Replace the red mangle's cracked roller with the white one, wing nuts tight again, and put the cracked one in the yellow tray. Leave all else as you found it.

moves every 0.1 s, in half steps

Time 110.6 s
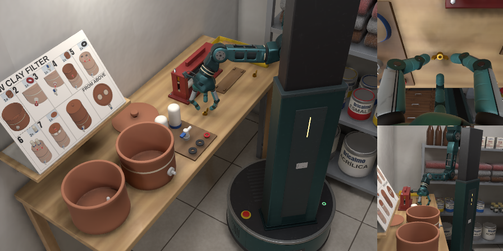C543 R502795601500600500591499542047t500469652i528516653m473516652e584736611

R500498500
hold
R500512500t500505500i495497500m504498500
R500536500
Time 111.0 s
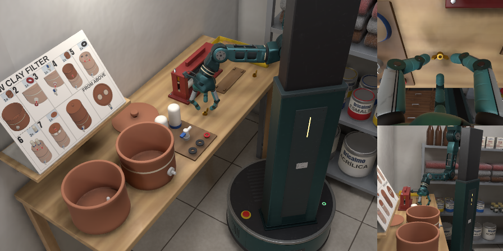C543 R502796601500600500591500542045t500470652i527516653m473516652e584736611

R502550501t500505500i495497500m504498500
R500548500i497498498m503498499
R500534500499502502500t500507498i490494496m510494497
R500516500t500501499i498499499m502499499
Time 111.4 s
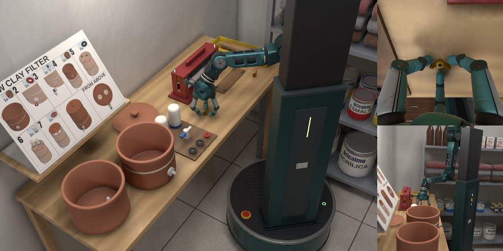C543 R502805601500600500591500542032t500475652i521512651m478513652e583736611

R502504501t500505498i493496498m506497498
Rt500497501i504503502m497502502
hold
Rt500501502i500500502m501500502
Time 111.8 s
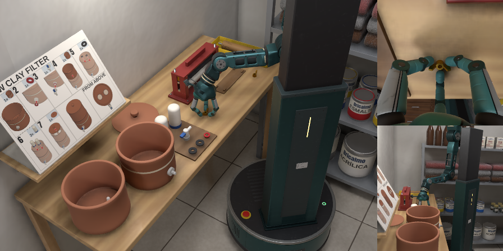C543 R502806601499600500591501541029t500476652i519511651m481511651e583736611

Rt500503501m502499501
Rt500504500m503498500
Rt500506500i496498500m504498500
Ri496498500m504498500
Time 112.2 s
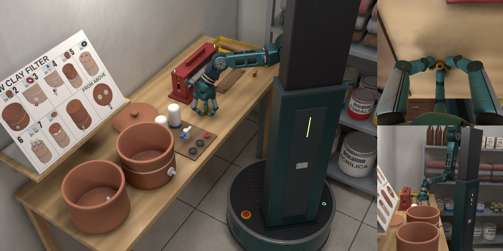C543 R502806601499600500591501541024t500479653i518510652m482510652e583736611

Rt500505500i496498500m504498500
Rt500505500i496498500m504498500
Rt500505500i496497500m504498500
Rt500501500i495497500m500500499
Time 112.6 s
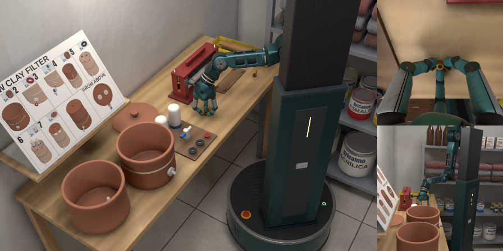C543 R502805601499600500591501541015t500485653i514508653m485508653e583736611

Ri495497500
Rt500499499i494497499m500500499
R501504498t500504499i497498498m504498499
Rt500508497i493496496m508495497
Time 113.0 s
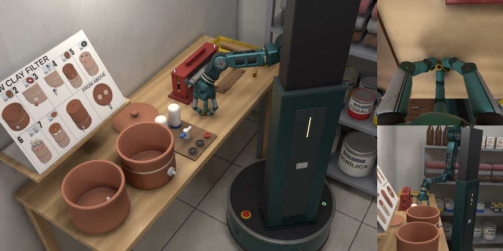C543 R502805601499600500591501541014t500484653i511506653m484509652e583736611

Rt500511496i491495494m512493495
R501494498t500510495i490494494m512493494
R503478499
R500462500
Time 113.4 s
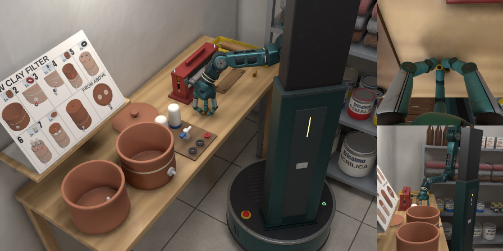C543 R502804601499600500591501541011t500486653i510506652m486508652e584736611

R500458500m512493494
R500468500
hold
hold
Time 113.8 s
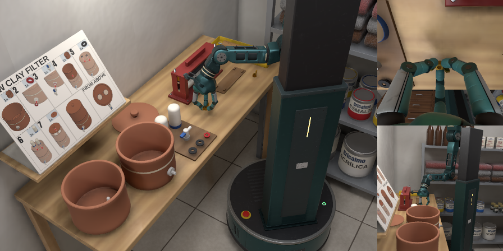C543 R502797601499600500591501541011t500486652i510506652m486508652e585736611

hold
hold
R499478502501500507500
R494456506500500516500
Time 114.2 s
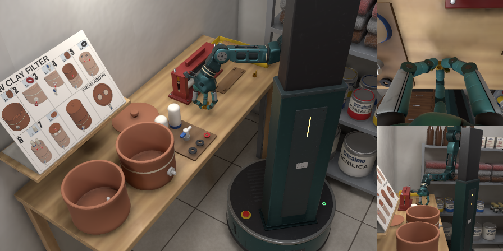C543 R502795601496600500591503541011t500486652i510506652m486508652e585736611

R489436517503500524500
R478424527502500529500
R467422539502498529500
R455428548502498522500
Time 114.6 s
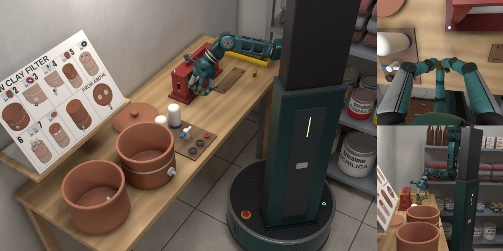C543 R497781606479598501589519542011t500486652i510506652m486508652e590736611

R446438557500500512500
R440446563499500502500i491495495m513493493
R436454567499500490500
R433460568500500479500
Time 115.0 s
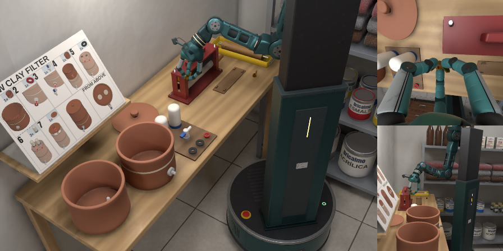C543 R483769621478598501589520542011t500486652i510506652m486508652e577736613

R433468568501500473500
R438478564500500470500
R451492551498500474500
R468502533499500481500
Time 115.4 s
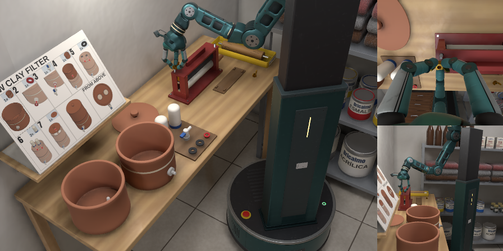C543 R472766633498600500591502542011t500486652i510506652m486508652e552728621

R487504516500500491500
hold
R503498499500500500500i492496496m513493493
hold
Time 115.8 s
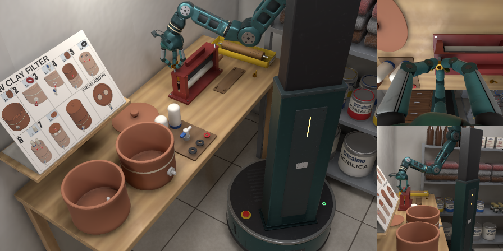C543 R472766634500600500591500542011t500486652i510506652m486508652e548726623

hold
hold
hold
R500504500
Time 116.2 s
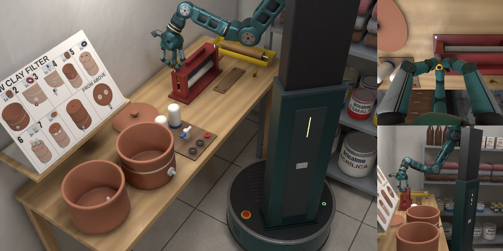C543 R471766634500600500591500542011t500486652i510506652m486508652e548726623

R500508500
R500510500
R500510500
R500512500
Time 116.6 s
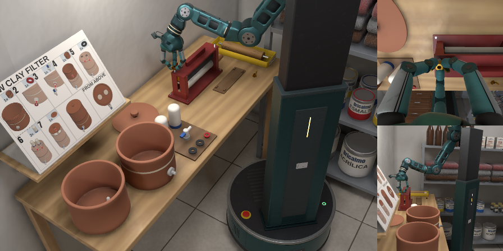C543 R471768634500600500591500542011t500486652i510506652m486508652e549726623

R502512501
R502512501
R500510500
R500508500m514493492
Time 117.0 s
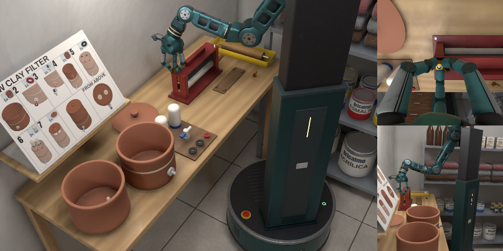C543 R471770634500600500591500542011t500486652i510506652m486508652e549726623

Rt500510495m513494492
Rm513494493
Rm513494493
hold
Rt500505498i496498498m507497497
R501502498t500499500i499500500m501500500
R501502494i501500500m499500500
R501502487t500498500i502501500m499501500
R498500478t500498500i502501500m498501500
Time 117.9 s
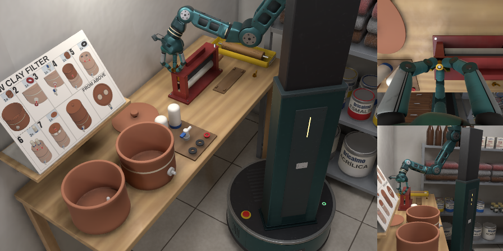C543 R471770634500600500591500542014t500485652i512507653m485509652e549726622

R499498472t500497500i502501500m498501500
R500498466t500490500i508505499m492504500
R502498460t500483499i513508498m488507500
R502498460t500479498i516509496m484509500
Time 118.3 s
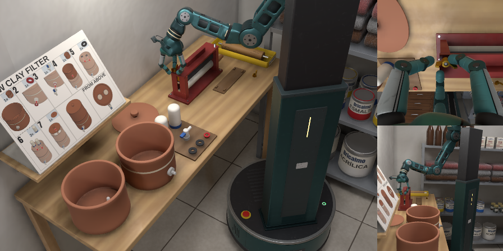C543 R471770629500600500591500542036t500475652i527515654m479512652e550727620

R499498465t500482499i516509495m483510500
R504498472t500484500i515509495m483510500
R516496484t500486501i515509496m483510500
R524496481i511506497m489506500
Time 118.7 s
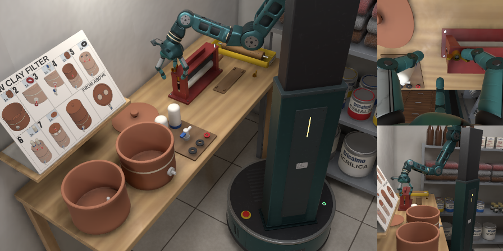C543 R472770624500600500591500542082t500454652i548528649m460523652e551727618

R526498473i507504499m495503500
R516500463i502501501
R498500462i497498502
R480500466i493496503
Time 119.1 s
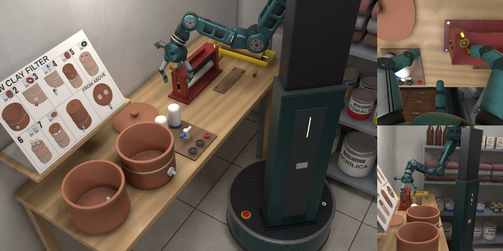C543 R475770618500600500591500542098t500448652i558534649m454526652e554729616

R466500479i490494503
R458500493i488493503
R454500509i488493503
R454502525i490494502
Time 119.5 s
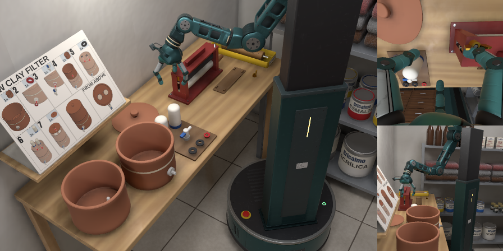C543 R470769615500600501591499541091t500448652i549529651m454526652e548726615

R471504536
R490502543
R512502541
R528500532i504502500
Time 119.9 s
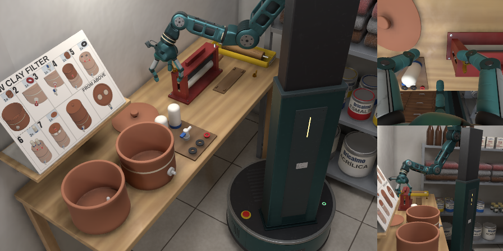C543 R466770621500600500591500542083t500448652i539522653m454526652e546725618

R538500518i505503500
R540502502i507504500
R541504484i505503500
R530502471
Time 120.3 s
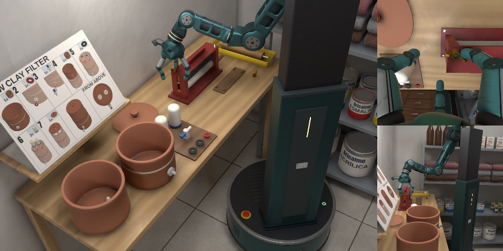C543 R473770624500600500590500543089t500448652i547527653m454526652e552728618

R517500461
R499500461
R481500464i496498500
R468500475i494497500
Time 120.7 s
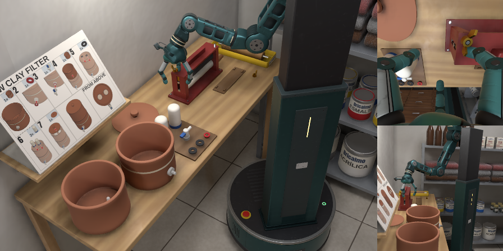C543 R474770616500600500591500542092t500448652i551529652m454526652e553729615

R460500489i493496500
R459498507i493496500
R463498521i494497500
R475500532i496498500
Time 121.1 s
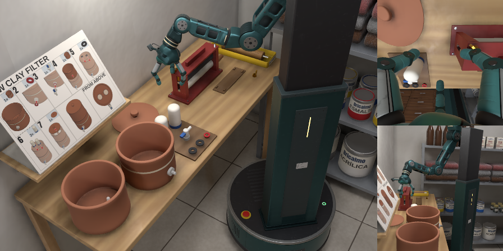C543 R467770616500600500591500541086t500448652i543525652m454526652e547726616

R489502542
R507502541i502501500
R524502536i504502500
R538502523i506503500
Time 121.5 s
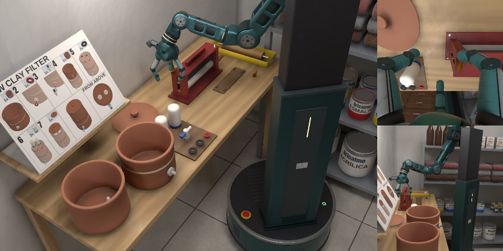C543 R467770623500600500591500542084t500448652i540523652m454526652e547725619

R542500507i507504500
R542502486
R532502472i503502500
R516502463
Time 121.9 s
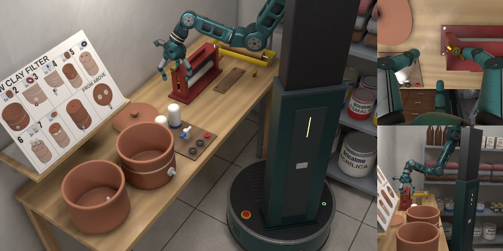C543 R475770622500600500591500542091t500448652i549528652m454526652e554729617

R501500462
R485500465i496498501
R472500473i494497501
R462500486i493496501
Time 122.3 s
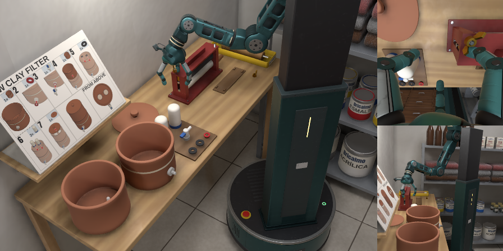C543 R473771615501600500591499542092t500448652i551529653m454526652e552728615

R457498504i492495500
R463498518i493496500
R471500532
R485500540i498499500
